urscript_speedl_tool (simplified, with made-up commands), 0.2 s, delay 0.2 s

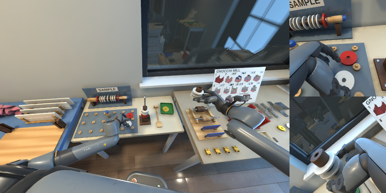R 300 405 379, -83 34 44, 51 13 85, 32, tips 17 13 123, 26 77 125, 6 45 63, -14 43 56. L -141 669 362, 39 91 16, 48 -5 -87, 41, tips 17 -7 124, 27 -86 125, 6 -43 75, -13 -41 67. Head 8 47. Camera 715, 0 73 68, 100 0 0

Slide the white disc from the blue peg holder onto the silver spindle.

right: speedl(in_tool([0.000, 0.000, 0.000, 0.00, 0.00, 0.00]), a=5)
right: rq_move(210)
right: set_thumb([0.000, 0.000, 0.000])
right: set_index([0.000, 0.000, 0.000])
right: set_middle([0.000, 0.000, 0.000])
right: set_ring([0.000, 0.000, 0.000])
left: speedl(in_tool([-0.013, -0.003, 0.026, 0.00, 0.00, 0.00]), a=5)
left: rq_move(138)
left: set_thumb([0.000, 0.000, 0.000])
left: set_index([0.000, 0.000, 0.000])
left: set_middle([0.000, 0.000, 0.000])
left: set_ring([0.000, 0.000, 0.000])
set_head([0.00, 0.00])
